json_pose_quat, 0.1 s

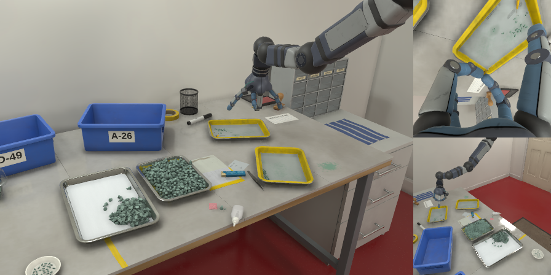R 561 -77 870, 19 -9 -98, 87 -44 21, 0, tips 0 -8 133, 99 0 141, 0 9 133, -98 0 140. Base. Camera -489 855 1427, 74 -50 -44, -55 -83 2
{"arm": {"position": [0.561, -0.077, 0.870], "rotation": [0.090, 0.846, 0.522, 0.055], "gripper": 0.000, "thumb": [0.000, -0.008, 0.133], "index": [0.099, 0.000, 0.141], "middle": [0.000, 0.009, 0.133], "ring": [-0.098, 0.000, 0.140]}, "base": [0.000, 0.000, 0.000]}

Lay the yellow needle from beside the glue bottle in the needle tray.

{"arm": {"position": [0.561, -0.077, 0.850], "thumb": [0.000, -0.005, 0.131], "middle": [0.000, 0.005, 0.130]}}
